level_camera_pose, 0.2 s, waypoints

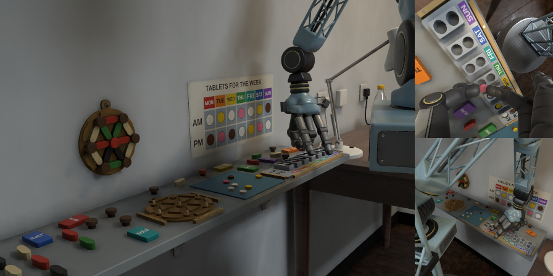R 290 297 1296, 3 99 -12, 24 -13 -96, 10, tips 0 -19 158, 30 106 171, 0 14 160, -30 112 168. Camera 340, -1 19 98, 100 4 0
R572574574503599488524487404010t500500500i500500500m500500500r500500500

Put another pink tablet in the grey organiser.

R572577575504599488525487404000t500501500m500497499r500503499
